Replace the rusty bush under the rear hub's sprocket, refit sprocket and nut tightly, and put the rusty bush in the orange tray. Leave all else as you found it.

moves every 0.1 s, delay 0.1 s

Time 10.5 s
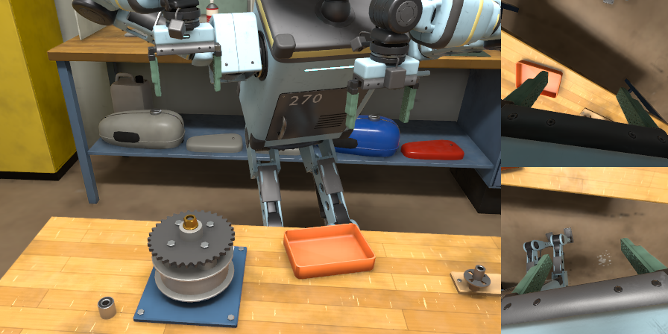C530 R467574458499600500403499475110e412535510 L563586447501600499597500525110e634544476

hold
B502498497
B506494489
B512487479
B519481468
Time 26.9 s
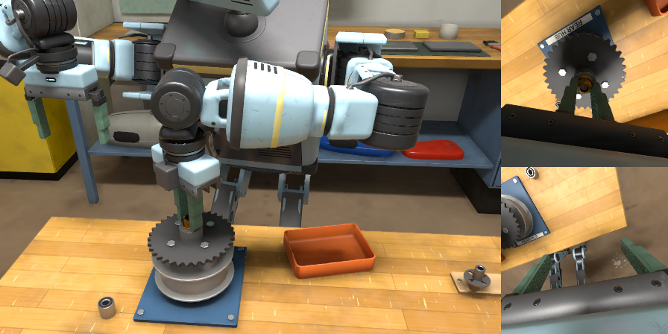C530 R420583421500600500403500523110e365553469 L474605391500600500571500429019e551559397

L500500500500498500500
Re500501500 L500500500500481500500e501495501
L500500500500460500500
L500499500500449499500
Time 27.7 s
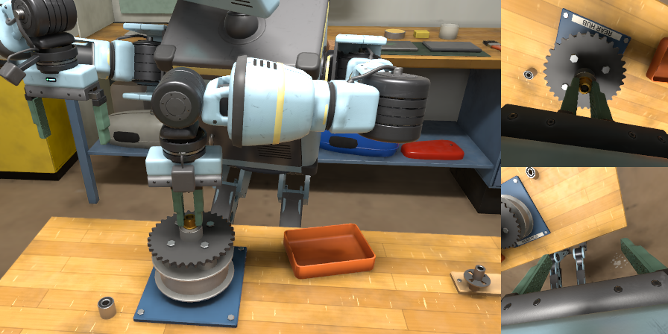C530 R420583421500600500403500522110e365553469 L474605391499600499599501514018e551557397

L500499500501447499500
L500499500501446499500
L500498500501446499500
L500498500501446499500e499489503
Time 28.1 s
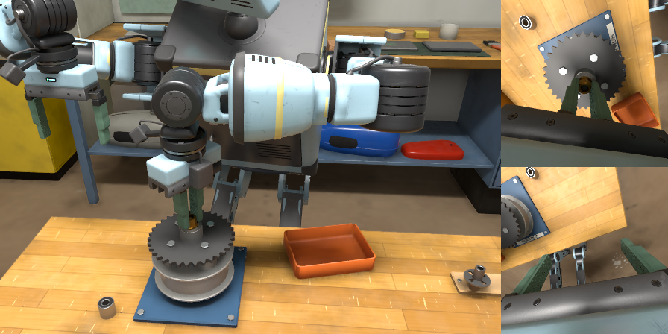C530 R420583421500600500403500523110e365553469 L474605391499600499557501582018e551553398

L500498500502446499500
L500498500502445499500
L500498500502445500500
L500498500502446500500
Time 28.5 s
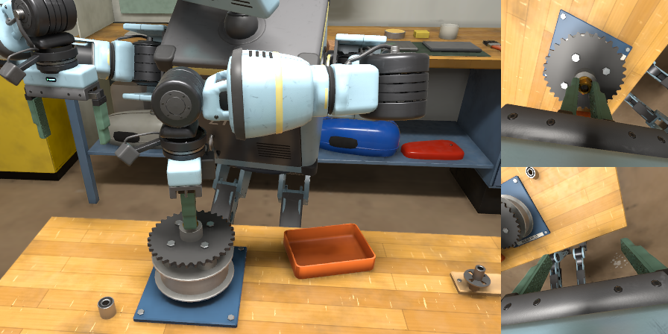C530 R420583421500600500403500522110e365553469 L474605391500600499478501598018e551550399

L500498500502446500500
L500498500502446500500e499488504
L500498500502446500500
L500497500502446500500
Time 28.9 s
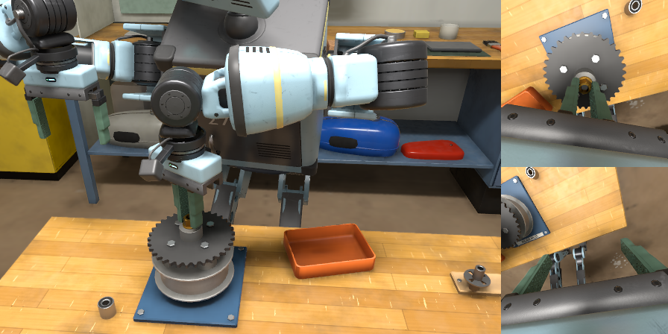C530 R420583421500600500403500522110e365553469 L474605391500600498414501551018e551545400

L500497500502445500500
L500497500501446500500
L500497500501446500500
L500497500501446501500e499486506
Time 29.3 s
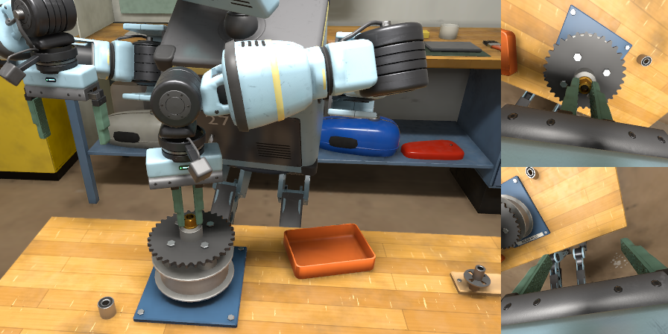C530 R420583421500600500403500522110e365553469 L474605391501600499404500471018e550541402

L500497500501445501500
L500497500501446500500
L500497500501448500500
L500497500501465501500
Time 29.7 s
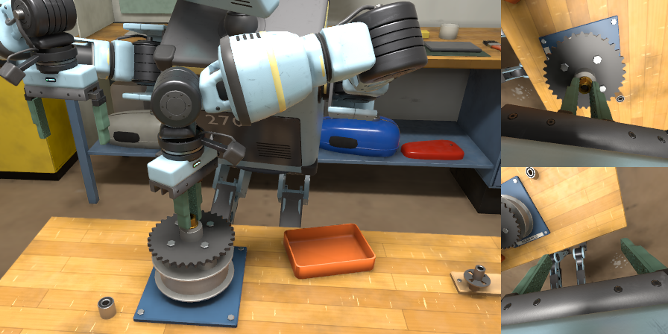C530 R420583421500600500403500523110e365553469 L474605391501600499457500410018e548536405

L501497500501485501500
hold
hold
L500500500500500500500
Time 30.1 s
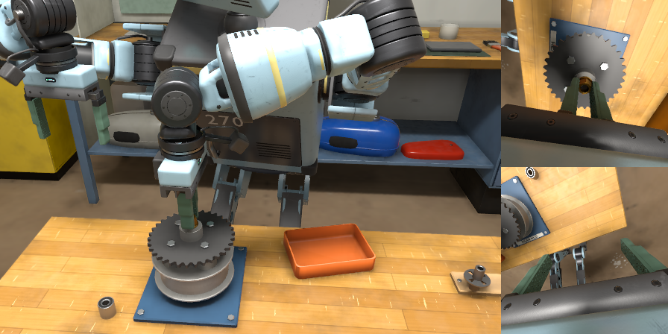C530 R420583421500600500403500523110e365553469 L474605391501600499488499401018e548534406

hold
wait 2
L501500500500500500512
hold
hold
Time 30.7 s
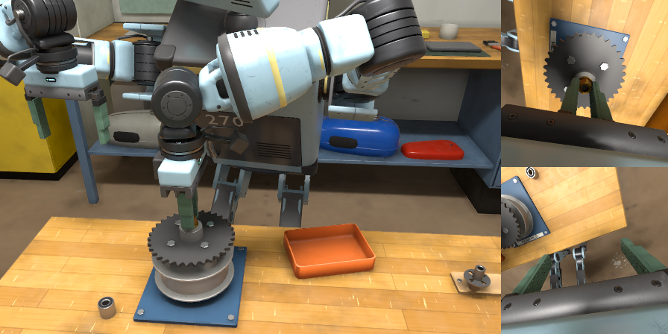C530 R420583421500600500403500522110e365553469 L474605391501600499488499401026e548534406

hold
L499500500500506500500
L499498500501525501500
L500498501501544501500
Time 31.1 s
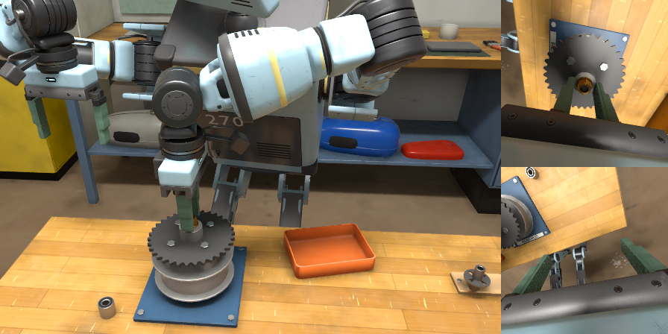C530 R420583421500600500403500522110e365553469 L474605391501600499484499401030e548534406

L501499500500551501500
L500500500500553501500
L500500500499553500500
L500500500499553500500
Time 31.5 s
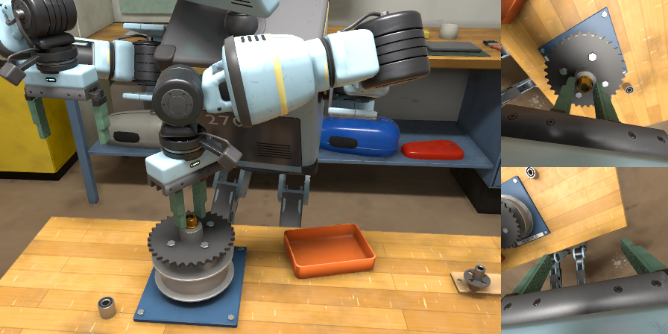C530 R420583421500600500403500522110e365553469 L474604391500600500423500436030e550539403

L500500500500552501500e502507497
L500501500500553501500
L500500500500553500500
L500501500500553500500
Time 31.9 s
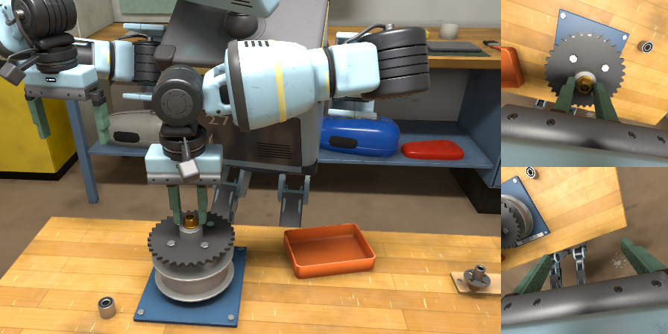C530 R420583421500600500403500522110e365553469 L474604391500600500401500512030e551543401

L500500499500552501500
L500500500500552501500
L500500500499553501500e501506498
L500501500499553500500
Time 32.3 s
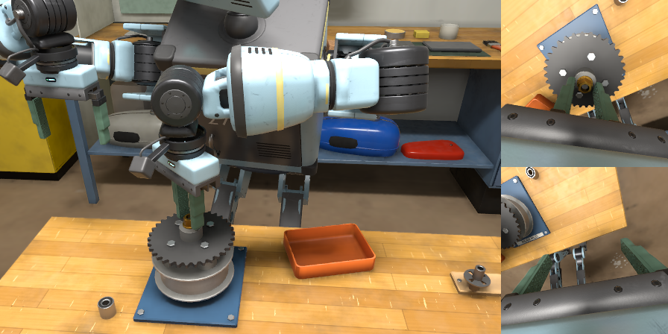C530 R420583421500600500403500523110e365553469 L474605391500600500448500586030e551549399

L500500500500553500500
L500501500500552500500
L500501499500553501500
L500500500500552500500e499504499
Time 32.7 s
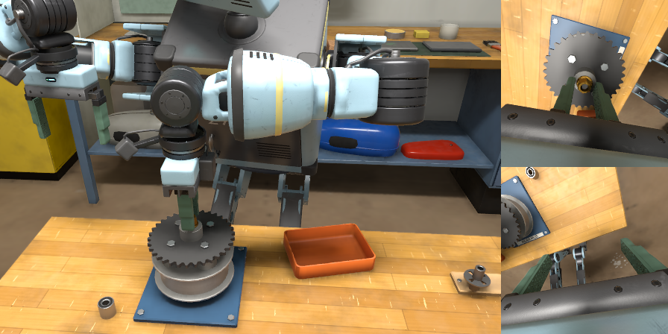C530 R420583421500600500403500522110e365553469 L474605391500600500516500599030e551552398

L500500500500552500500
L500500500500553500500
L500501500500553501500
L500500500500553501500
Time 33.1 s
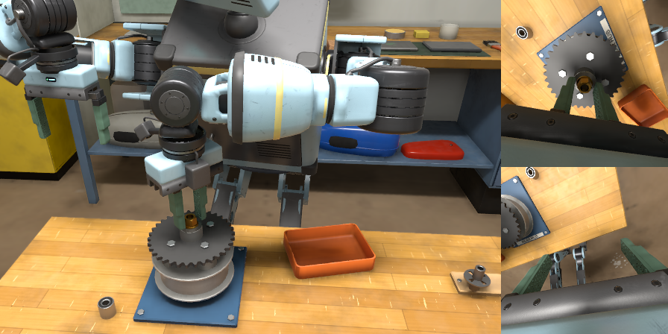C530 R420583421500600500403500522110e365553469 L474605391500600500582500557030e551555398

L500500500500553500500
L500501500500552500500e500502500
L500501500500553500500
L500500500500548500500
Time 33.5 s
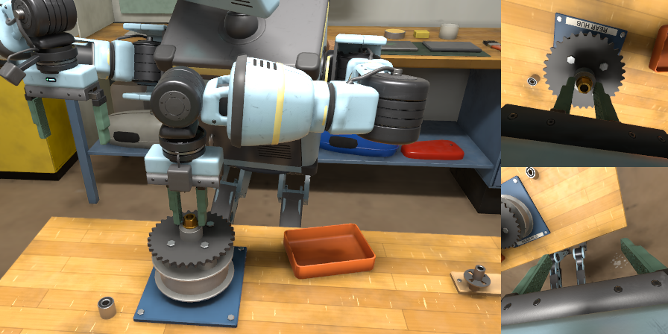C530 R420583421500600500403500523110e365553469 L474605391500600500598500480030e551557397

L500499500500528500500
L500500500
hold
L500500500500500500470
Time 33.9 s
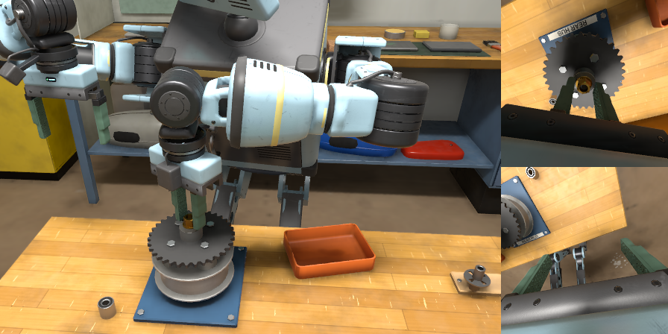C530 R420583421500600500403500523110e365553469 L474605391500600500579500439030e551559397

hold
hold
hold
L500500500499495500500
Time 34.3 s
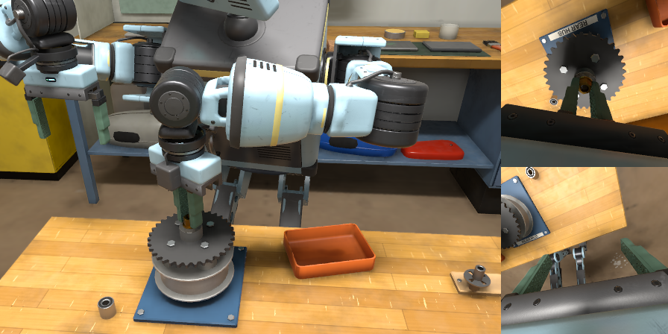C530 R420583421500600500403500523110e365553469 L474605391500600500579500439018e551559397

L500500500500475500500
L500500500500456500500
L501500500500449500500
L500500500500447499500e501492501
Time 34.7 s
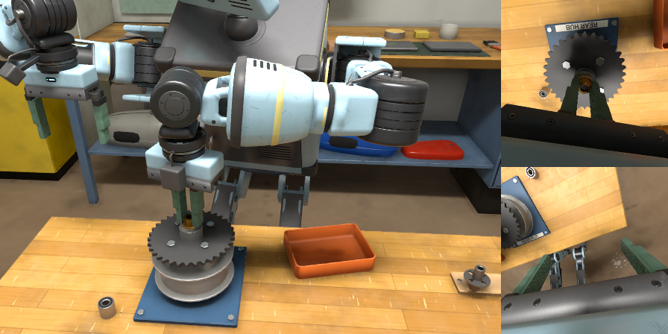C530 R420583421500600500403500522110e365553469 L474605391500600500595500470018e551558397

L500500500500447499500
L500499500500448499500
L500499500500447499500
L500499500501447499500e499492502
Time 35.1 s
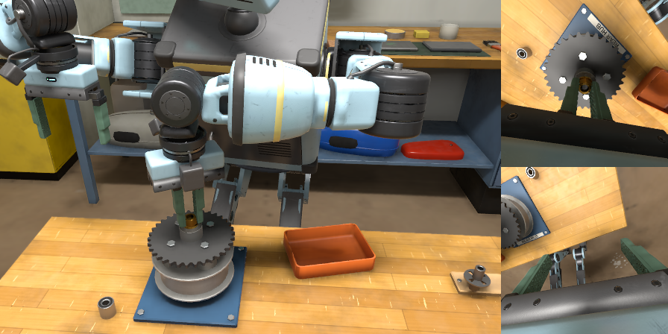C530 R420583421500600500403500522110e365552470 L474605391499600500588501548018e551555397

L500499500501447499500
L500499500501448499500
L500499500501447499500
L500499500501447499500e500490503
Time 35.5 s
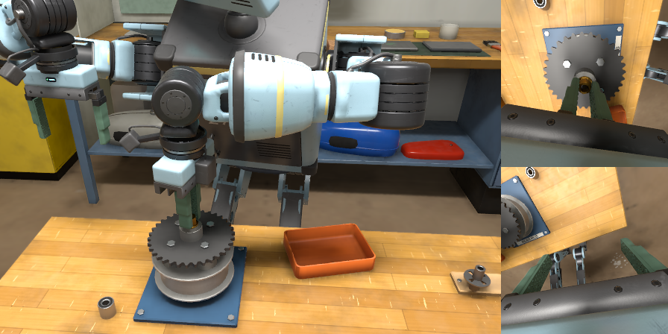C530 R420583421500600500403500523110e365553469 L474605391499600499526501596018e552552398

L500499500501448499500
L500498500502447499500
L500498500502447499500
L500498500502447500500
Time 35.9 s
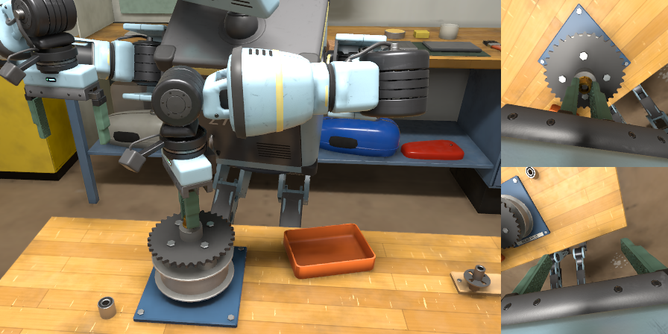C530 R420583421500600500403500523110e365553469 L474605391500600499440501580018e551548399

L500498500502446500500e499488504
L500498500502447500500
L500498500502447500500
L500498500502448500500
